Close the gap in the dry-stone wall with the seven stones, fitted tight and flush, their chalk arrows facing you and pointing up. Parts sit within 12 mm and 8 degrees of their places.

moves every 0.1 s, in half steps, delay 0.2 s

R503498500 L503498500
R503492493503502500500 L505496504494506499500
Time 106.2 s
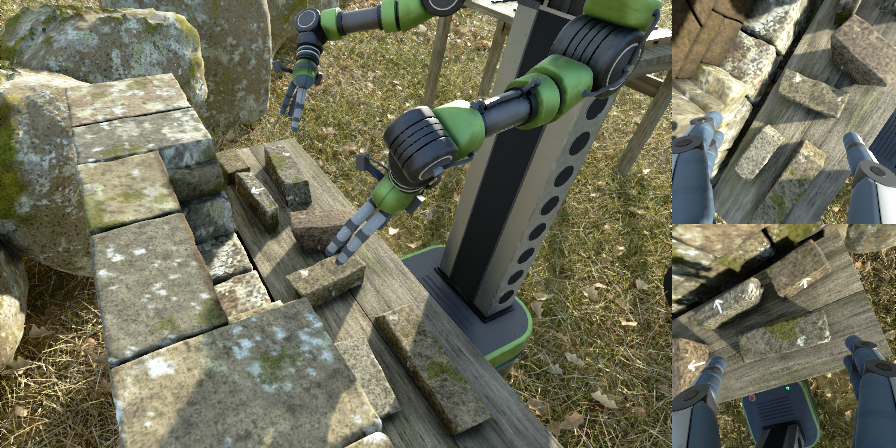C541 R477638515472592474479520596126t500425646i512574647m488574647e566558524 L518627388458591502556524579126t500575645i512426647m488426647e603556419

R507484483506506501500 L510494510487516495500
R510474469510512500500 L518490519477528492500
R515464455512518499500 L526488526469540488500
R517450441512522499500 L532482531462554488500
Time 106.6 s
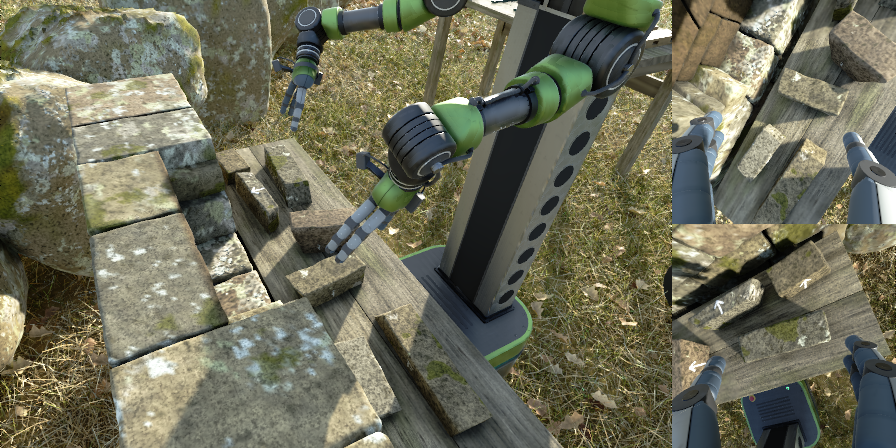C541 R477637514471593476480519596126t500425646i512574647m488574647e567558524 L518627389459591501559526576126t500575645i512426647m488426647e603556419

R522438430510526500500 L537478538456566487500
R525428421506528498500 L542474541456576487500
R527420414500530497500 L546470543457582489500
R529414410497530495500 L550464546460588492500
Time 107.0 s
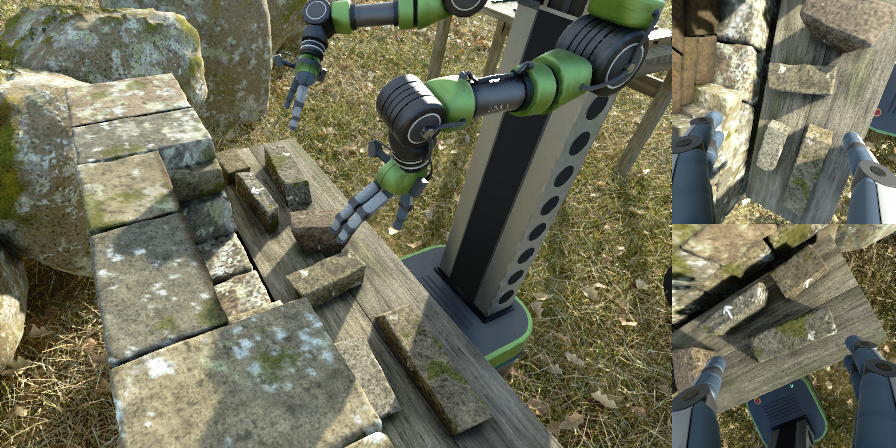C541 R479630506470594486491512599126t500425646i512574647m488574647e576557523 L523625393464593493579534551126t500575645i512426647m488426647e606557423

R531410409493530493500 L553458546464592494500
R535408411489532491500 L554450548467592494500
R540408415486532490500 L555440549468592493500
R547406425484534492500 L554430552471590494500
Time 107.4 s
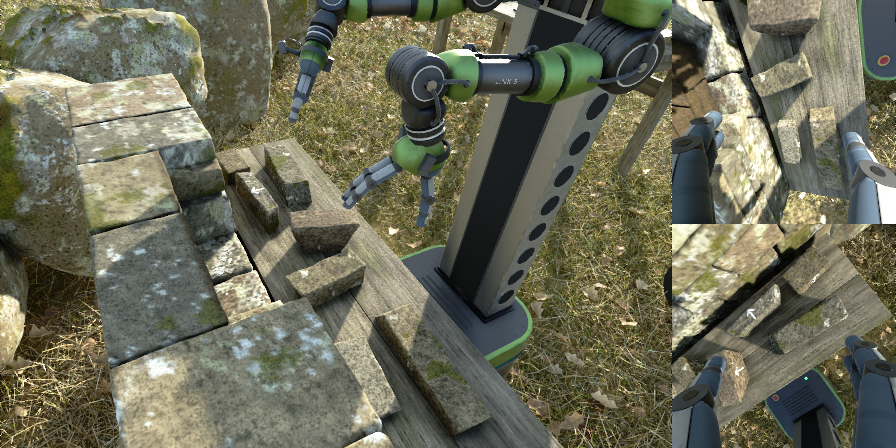C541 R483617492471595490507513599126t500425646i512574647m488574647e585555527 L530619400464593490593536503126t500575645i512426647m488426647e615558427

R554404434483534493500 L557418555474588494500
R562404449480534497500 L555408557478584496500
R567406462480534500500 L553400558480580500500
R567414477479530505500 L550398556484572502500
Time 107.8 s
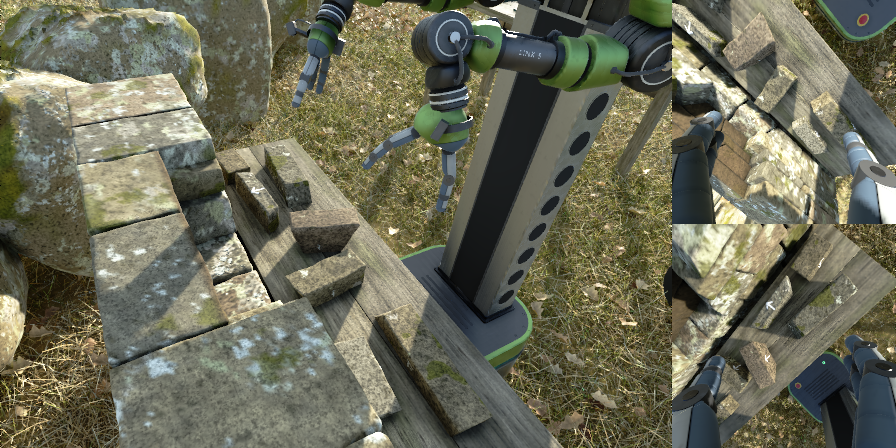C541 R490603481473595488525519595126t500425646i512574647m488574647e590554533 L538609408463593493584530455126t500575645i512426647m488426647e628557429

R564420486481528508500 L546402553489562505500
R557430494481522511500 L541410547493552505500
R550438498485518513500 L535418542497542507500
R542448500485514513500 L527430535497534507500
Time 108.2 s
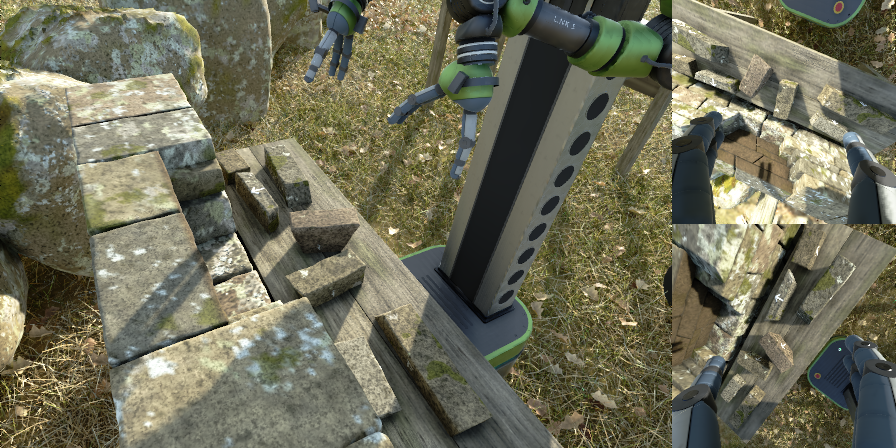C541 R499592477469594484538528588126t500425646i512574647m488574647e598549543 L544595415461592499563526427126t500575645i512426647m488426647e640555427

R536458502488510514500 L521442529499528506500
R526470501490506510500 L515458521501520504500
R516482501
hold
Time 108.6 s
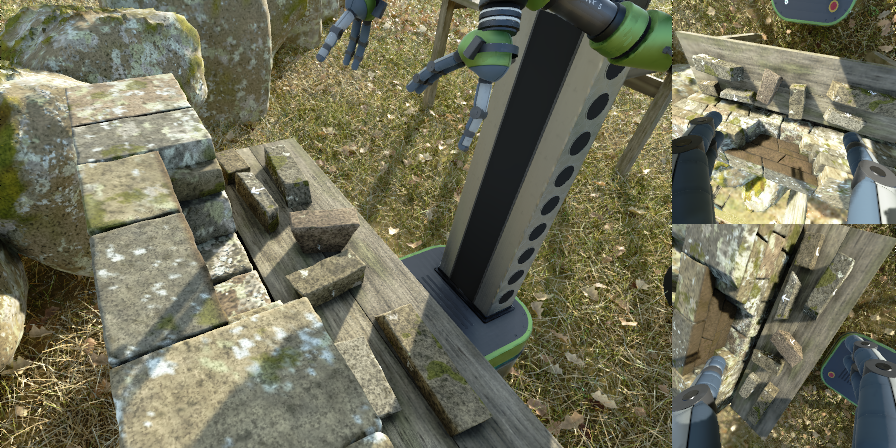C541 R506582477461590479544538581126t500425646i512574647m488574647e603544554 L549583422458591506545526415126t500575645i512426647m488426647e646553424

hold
hold
hold
B504499500
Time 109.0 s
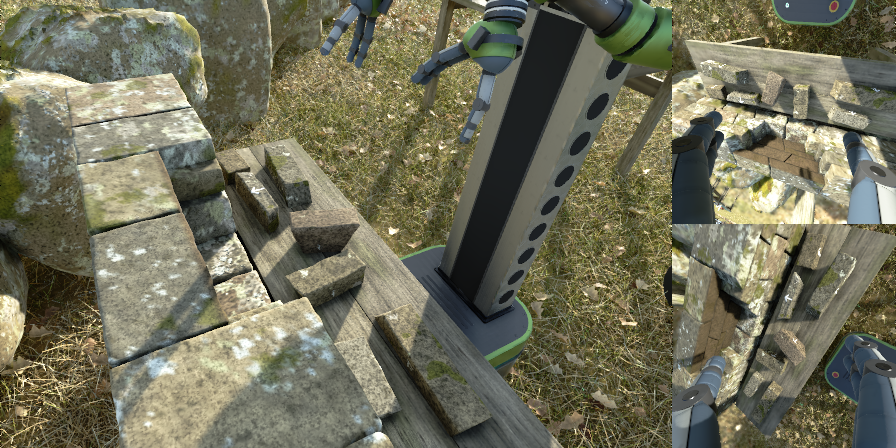C541 R507581477459588478544541580126t500425646i512574647m488574647e605542557 L550581423458590508542527413126t500575645i512426647m488426647e647552423

B514497500
L500500500 B527494499
B540491499
B551488499
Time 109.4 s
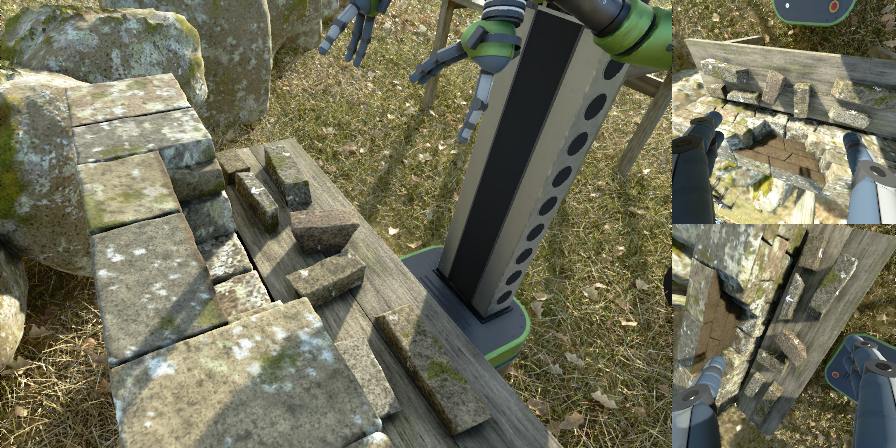C541 R505580476459588477543541580126t500425646i512574647m488574647e603542557 L548580422457590508541527413126t500575645i512426647m488426647e645552423

B559486499
B562486499
B560486499
B554488499
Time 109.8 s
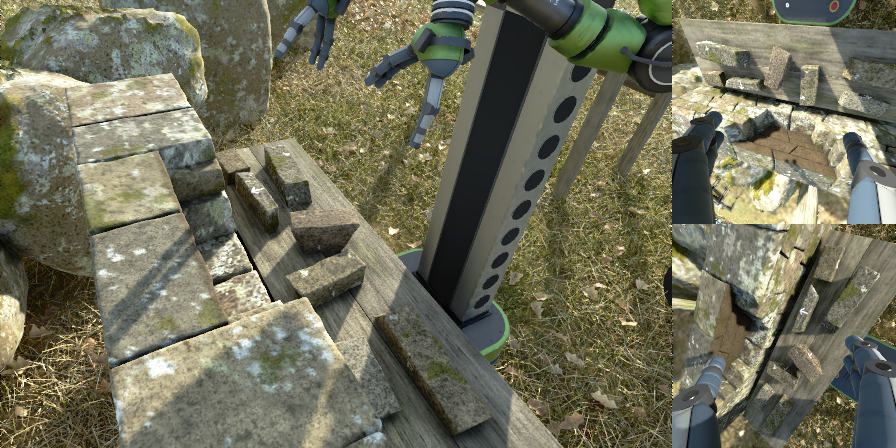C541 R486581471459588478544540580126t500425646i512574647m488574647e584542551 L529581417458590508541527413126t500575645i512426647m488426647e626552418

B546489499
B536492499
B523495500
hold
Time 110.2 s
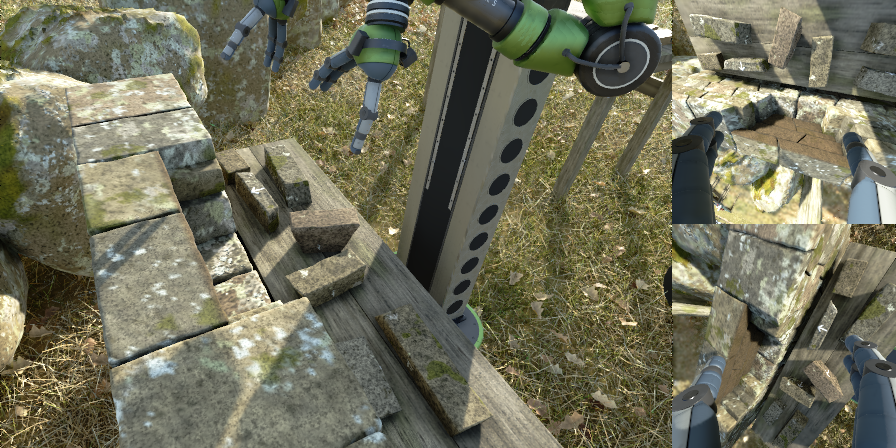C541 R461581465459589478544540580126t500425646i512574647m488574647e562542545 L503581411458590508541527413126t500575645i512426647m488426647e604552411

hold
hold
hold
hold
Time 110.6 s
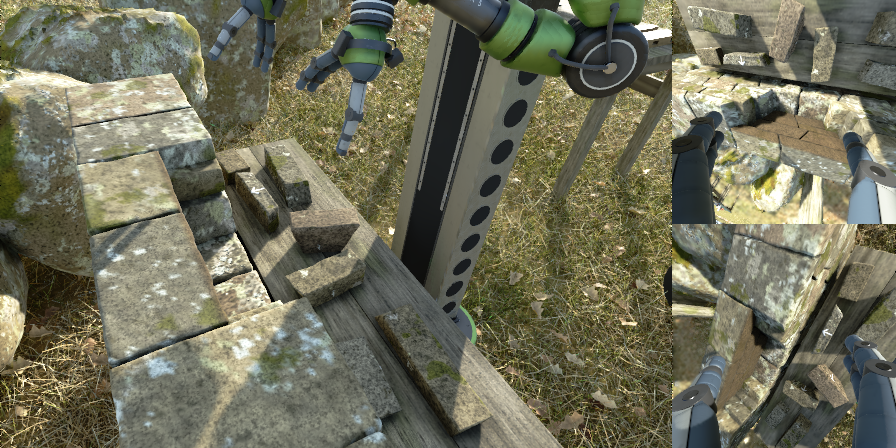C541 R457581464459589478544540580126t500425646i512574647m488574647e556541544 L500581410458590508541527413126t500575645i512426647m488426647e598552409

hold
hold
hold
hold
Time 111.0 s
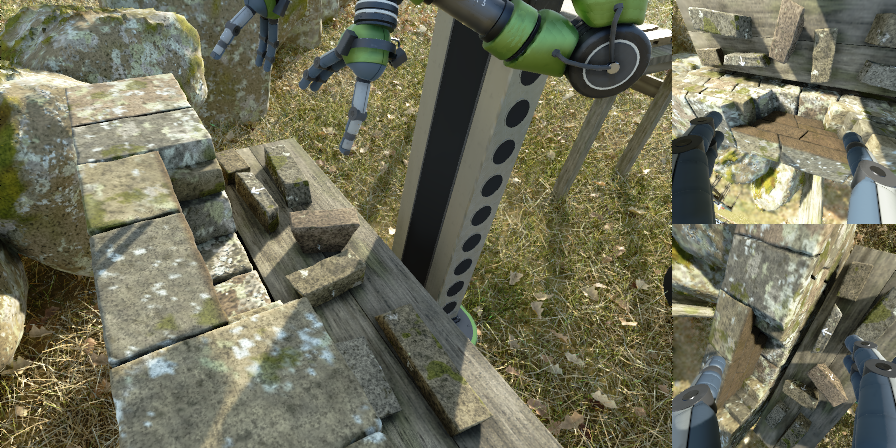C541 R458581464459588478544541580126t500425646i512574647m488574647e556542544 L501581410458590508541527413126t500575645i512426647m488426647e598552409

hold
R485504506504504495500t500505500i500495500m500495500 L510508483495496496500
R463512510508506487500t500512500i500488500m500488500 L517520461491490491500
R435520519513510481500t500511500i500489500m500489500 L524534434485484486500
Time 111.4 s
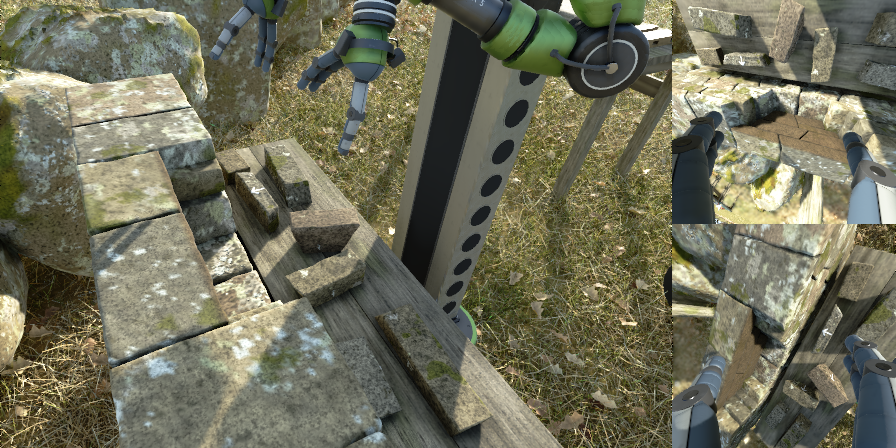C541 R458581464459589478544540580126t500425646i512574647m488574647e556542544 L500581410458590508541527413126t500575645i512426647m488426647e598552409

R417526528517510476500t500511499i500490499m500490499 L530542415483478483500
R403534547521508475500t500502500i500499500m500499500 L539550396480474480500
R397544566523504477500t500513501i500491501m500491501 L546554381480470480500
R405554590522500482500t500502500i500499500m500499500 L553558371483468483500
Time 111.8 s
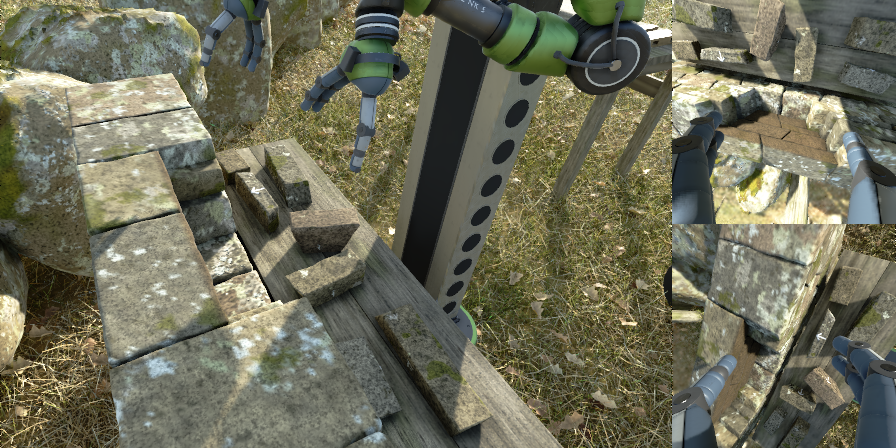C541 R449584467467593485551531580103t500439646i512559647m488559647e552547534 L504586400464593499550518415126t500575645i512426647m488426647e599552412

R420564609518496484500t500512501i500490501m500490501 L555558367485466486500
R445572623512494486500t500498499i500499499m500499499 L560560367486466488500
R467580629508494487500t500507500i500495500m500495500 L562558367487466489500
R486588628503498488500t500495499i500503499m500503499 L564558366489468491500
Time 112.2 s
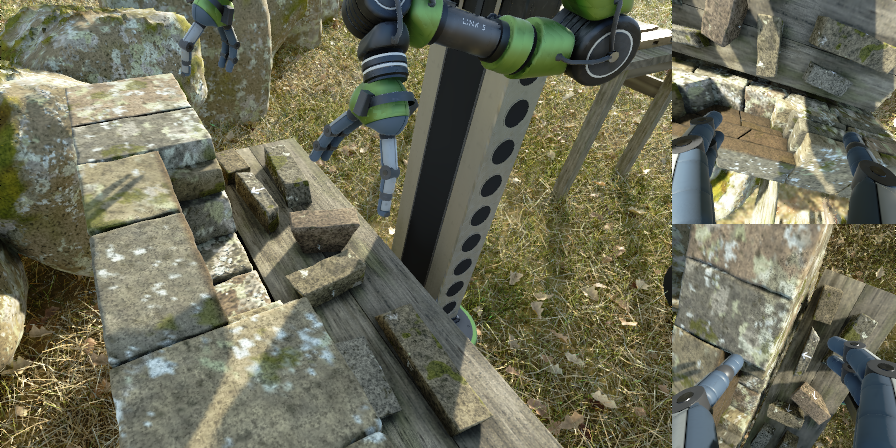C541 R435593480477597496554516583089t500448647i512554648m488554648e541554519 L512594381474595486564507423126t500575645i512426647m488426647e599552420

R500596623500502490500 L568558365490468493500
R511608615497510492500 L572558367491470491500
R516620602493518493500i500501500m500501500 L576556372491472491500
R512630585490526490500 L578552383491476491500
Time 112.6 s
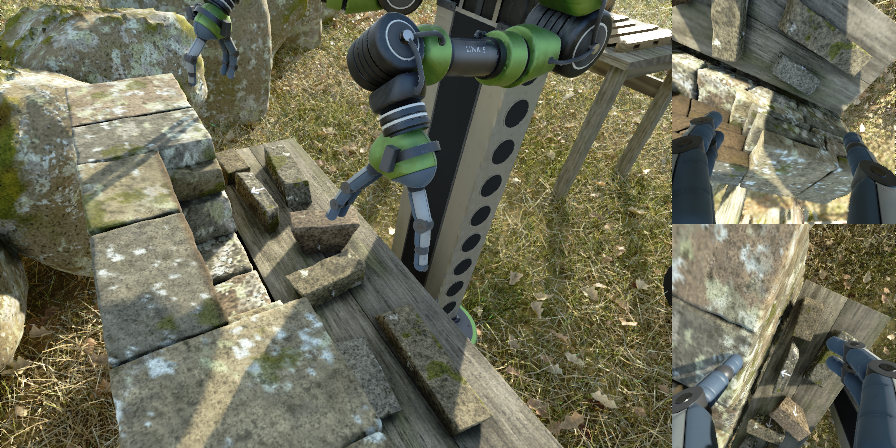C541 R432606499483599497554512584093t500444646i512555647m488555647e537555511 L521603360481596478576500435126t500575645i512426647m488426647e593553428

R503634566488532487500 L578548395491480494500
R494628546484532482500 L572542412492484496500
R486618532483530480500 L567536425493488497500
R481600521484526477500 L556528440493490497500
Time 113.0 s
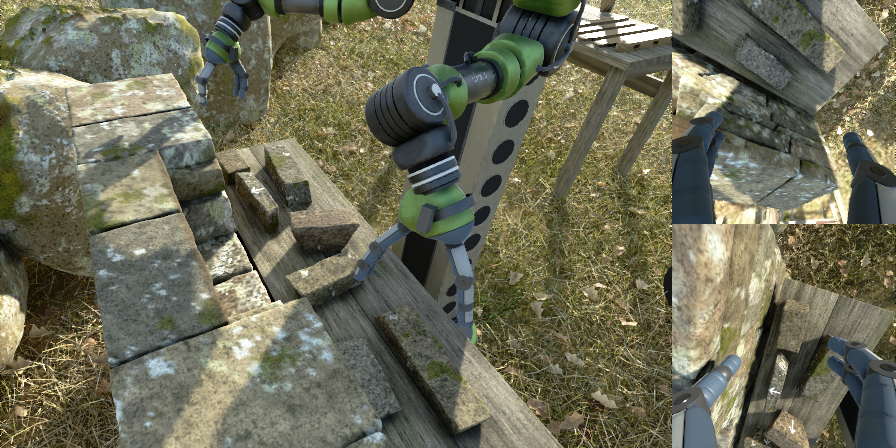C541 R434626512488599493564513575095t500443646i512555647m488555647e534556506 L533612343488595473583495445126t500575645i512426647m488426647e584554431

R478584513485524479500 L547522452
R483566510486520480500 L532514470494496499500
R486550508488516484500
R491532504
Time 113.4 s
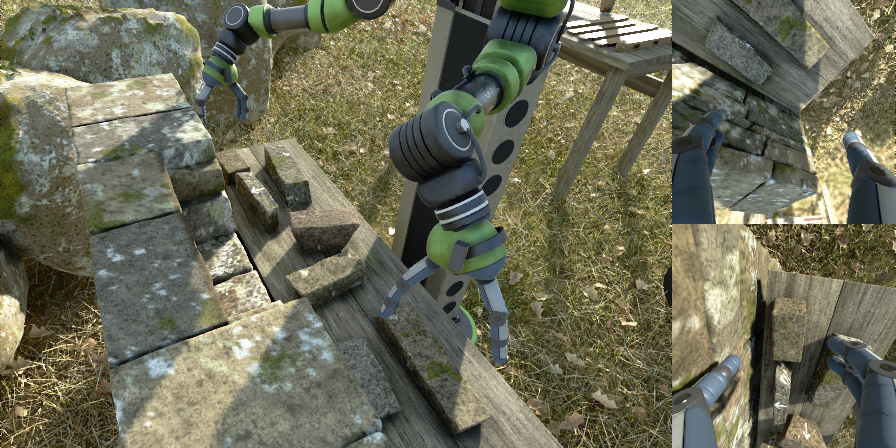C541 R431640515497599486574511566095t500443646i512555647m488555647e523557509 L541616334490595470586493449126t500575645i512426647m488426647e578555431

hold
R500506500
hold
hold
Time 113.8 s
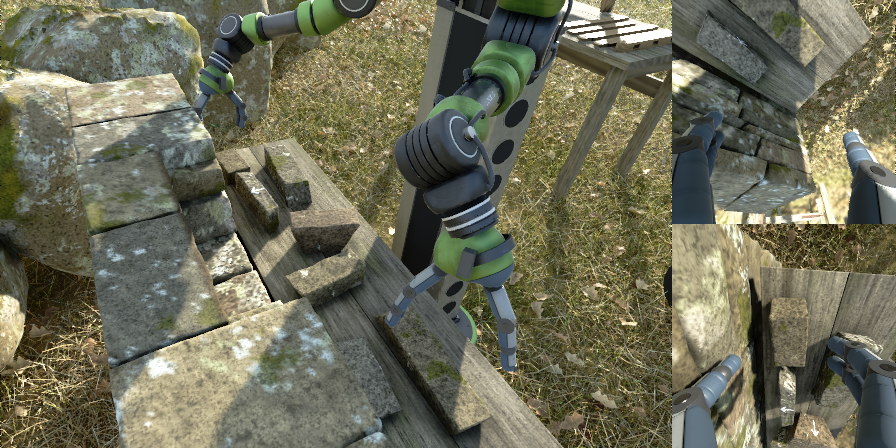C541 R429646516503598481580509560095t500443646i512555647m488555647e516558511 L543617332491594468586492450126t500575645i512426647m488426647e577555431

hold
hold
R503498500
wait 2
R510516493495500496500
R516538484490502493500
R521566478485502489500
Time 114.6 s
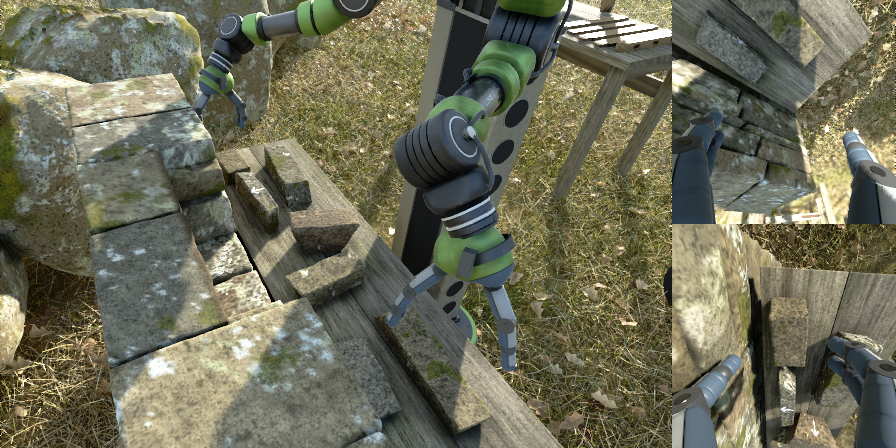C541 R429647516503598481580509560095t500443646i512555647m488555647e516558511 L543617332491594468586492450126t500575645i512426647m488426647e577555432

R521586475483504487500
R518598480486502490500
R514600485
R510588493
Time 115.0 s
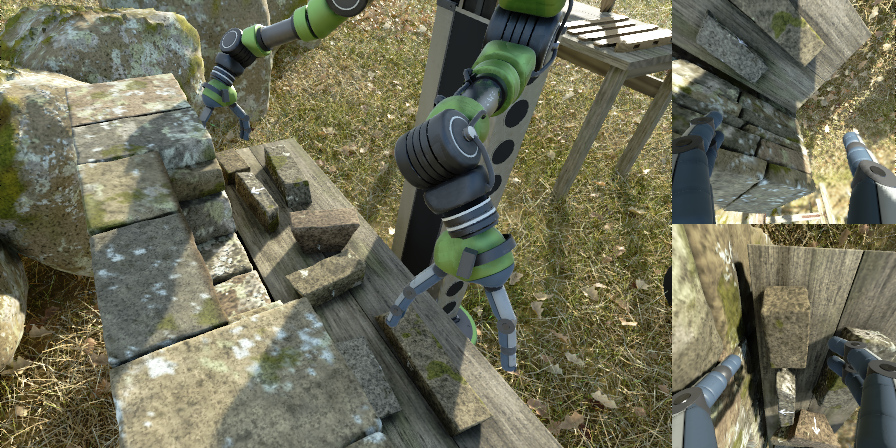C541 R432656512508596474581509558095t500443646i512555647m488555647e512558512 L543617332491594468586492450126t500575645i512426647m488426647e577555432

R508570497499500498500
R506544498
hold
hold
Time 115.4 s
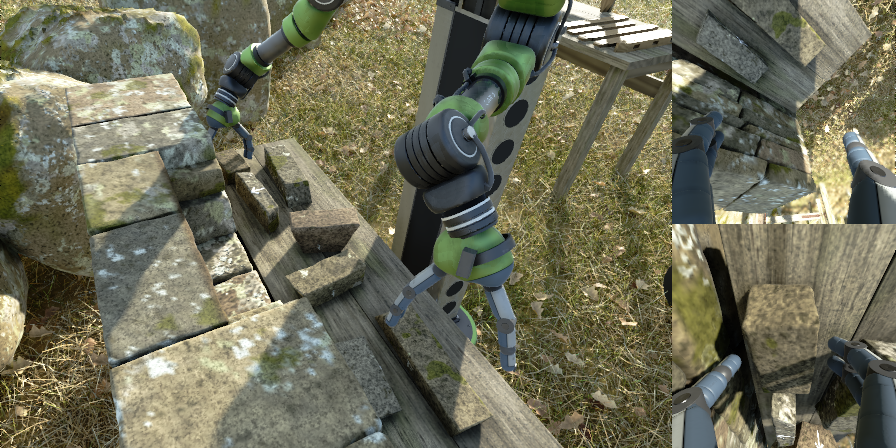C541 R433670511510595471581509558095t500443646i512555647m488555647e500556516 L543617332491594468586492450126t500575645i512426647m488426647e577555432

hold
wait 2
Rt500505500i500495500m500495500
hold
Rt500505500i500495500m500495500
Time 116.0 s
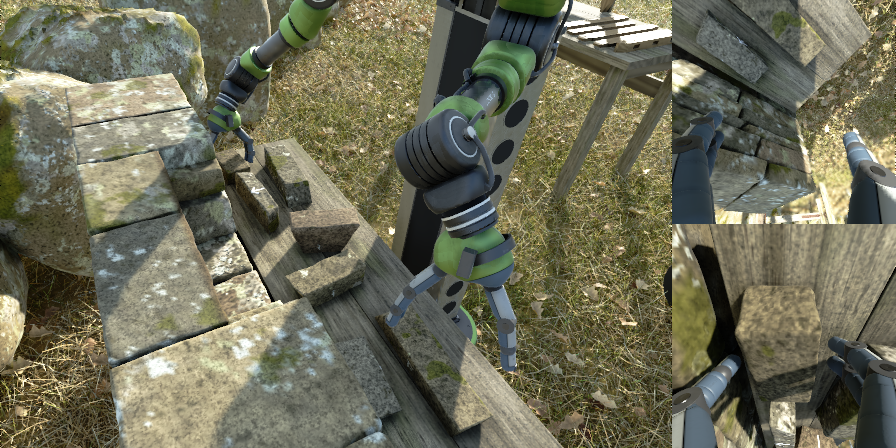C541 R434671510510595471581509558095t500443646i512555647m488555647e497556518 L543617332491594468586492450126t500575645i512426647m488426647e577555432

Rt500505500i500495500m500495500
Rt500505500i500495500m500495500
Rt500505500i500495500m500495500
Rt500505500i500495500m500495500
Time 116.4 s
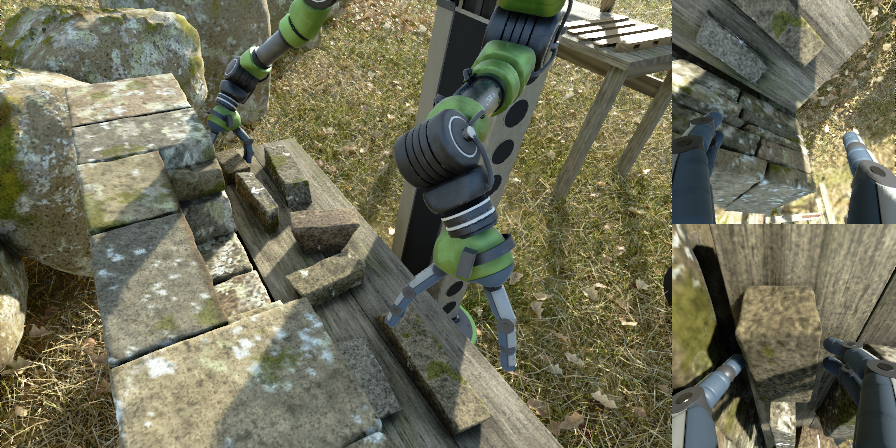C541 R434671510510595471581509558085t500448646i512550647m488550647e497556518 L543617332491594468586492450126t500575645i512426647m488426647e577555432

Rt500505500i500495500m500495500
Rt500505500i500495500m500495500
Rt500499500i500495500m500495500
Rt500499500i500495500m500495500
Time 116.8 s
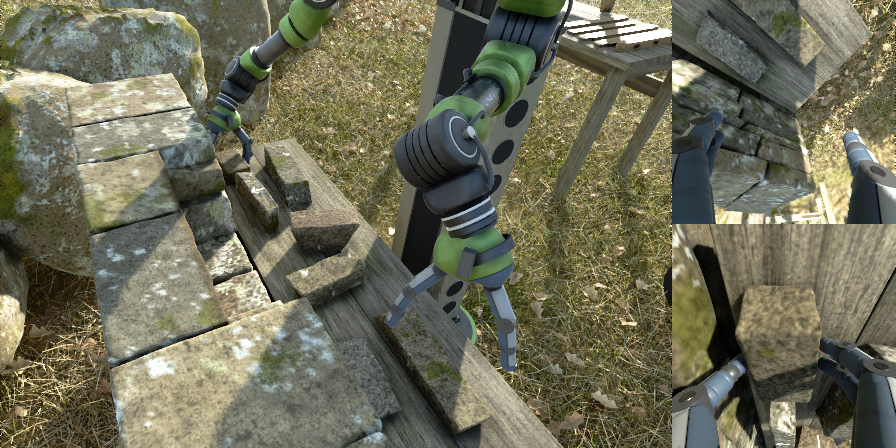C541 R434671510510595471581509558072t500455646i512544647m488544647e497556518 L543617332491594468586492450126t500575645i512426647m488426647e577555432

Ri500495500m500495500
Ri500501500m500495500
Rt500505500i500496500
Rt500518498i500488498m500489498
Rt500529494i500479496m500480496
